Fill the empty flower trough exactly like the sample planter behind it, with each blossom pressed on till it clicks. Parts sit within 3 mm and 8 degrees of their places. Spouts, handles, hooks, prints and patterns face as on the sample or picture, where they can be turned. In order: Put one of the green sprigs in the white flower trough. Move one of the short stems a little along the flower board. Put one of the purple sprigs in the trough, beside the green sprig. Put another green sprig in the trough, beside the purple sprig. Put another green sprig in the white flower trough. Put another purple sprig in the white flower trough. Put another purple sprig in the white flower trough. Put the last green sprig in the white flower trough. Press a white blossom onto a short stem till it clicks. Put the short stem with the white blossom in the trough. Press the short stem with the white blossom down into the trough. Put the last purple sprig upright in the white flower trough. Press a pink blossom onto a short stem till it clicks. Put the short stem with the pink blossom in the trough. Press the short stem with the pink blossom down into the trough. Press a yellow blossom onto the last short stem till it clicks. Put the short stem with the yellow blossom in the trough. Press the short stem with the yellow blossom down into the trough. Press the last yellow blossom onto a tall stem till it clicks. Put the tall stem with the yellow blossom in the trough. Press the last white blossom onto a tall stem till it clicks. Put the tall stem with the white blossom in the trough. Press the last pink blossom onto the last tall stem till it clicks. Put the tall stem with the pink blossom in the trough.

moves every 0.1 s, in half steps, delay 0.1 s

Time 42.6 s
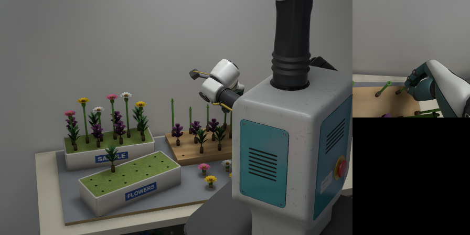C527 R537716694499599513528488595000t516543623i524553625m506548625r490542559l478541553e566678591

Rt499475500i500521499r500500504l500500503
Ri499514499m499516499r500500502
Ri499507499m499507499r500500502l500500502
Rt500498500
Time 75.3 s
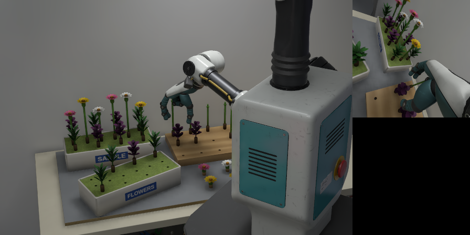C527 R497710668500600500412500548062t515509624i523585625m506586625r490541566l479539560e561677592

R500546500t500506500i500495500m500495500
R500532500t500504500i500495500m500495500
R499514498t500504500i500495500m500495500
R500502497i500495500m500495500
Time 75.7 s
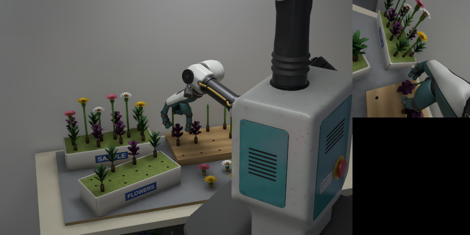C527 R497718668500600500412500548050t515515624i523580625m506580625r490541566l479539560e560678590

R500496497t500504500i500495500m500495500
Ri500495500m500495500
Rt500504500i500495500m500495500
Rt500504500i500495500m500495500
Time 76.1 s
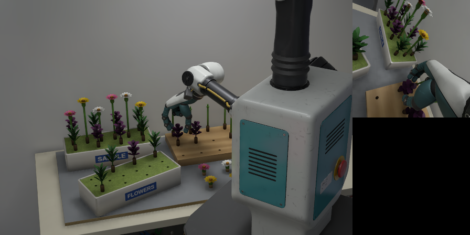C527 R497719668500600500412500548039t515519624i523573625m506573625r490541566l479539560e560679590

Rt500504500i500495500m500495500
Rt500499500i500498500m500495500
Ri500501500m500495500
Rt500505499i500498499m500499499
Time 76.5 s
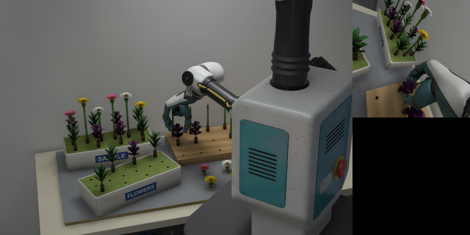C527 R497719668500600500412500548033t515521624i523569626m506568625r490541566l479539560e560679590

Rt501512498i500496499m500499499r500500497l501501498
Rt501510499
Rt500506499i500497500r500500497l501500497
Rt500506499i499496499m500496499r500500497l500500497
